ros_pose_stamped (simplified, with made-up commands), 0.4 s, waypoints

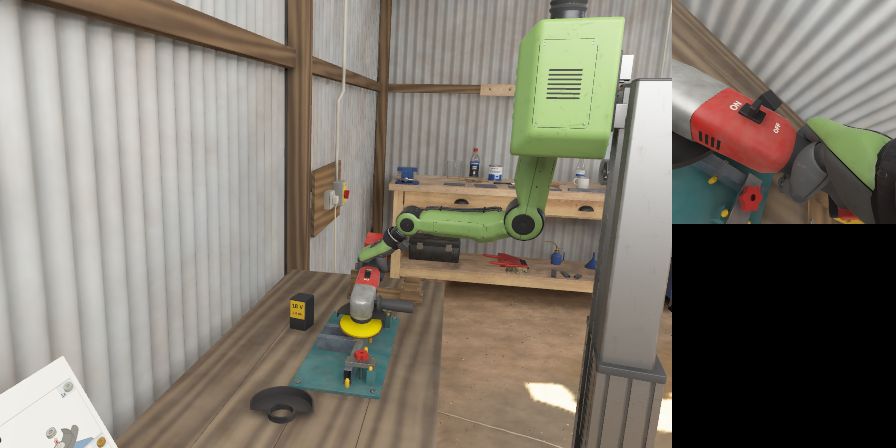R 486 -246 927, 1 -20 -98, 100 7 0, 0, tips 8 35 122, 20 53 121, 5 47 121, -12 60 121. Base. Camera 70 1144 1405, 35 -91 -21, -93 -36 2
pose: {position: {x: 0.4864, y: -0.2462, z: 0.9271}, orientation: {x: 0.679, y: 0.727, z: -0.071, w: 0.074}}
gripper: {position: 0.0000}
thumb: {thumb_x: 0.0085, thumb_y: 0.0350, thumb_z: 0.1218}
index: {index_x: 0.0201, index_y: 0.0529, index_z: 0.1207}
middle: {middle_x: 0.0047, middle_y: 0.0471, middle_z: 0.1211}
ring: {ring_x: -0.0117, ring_y: 0.0604, ring_z: 0.1214}
base: {forward: 0.0000, left: 0.0000, turn_left: 0.000}

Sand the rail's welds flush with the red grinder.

pose: {position: {x: 0.4858, y: -0.2441, z: 0.9328}, orientation: {x: 0.681, y: 0.725, z: -0.068, w: 0.073}}
thumb: {thumb_x: 0.0102, thumb_y: 0.0559, thumb_z: 0.1140}
index: {index_x: 0.0197, index_y: 0.0468, index_z: 0.1178}
middle: {middle_x: 0.0048, middle_y: 0.0446, middle_z: 0.1197}
ring: {ring_x: -0.0116, ring_y: 0.0583, ring_z: 0.1212}
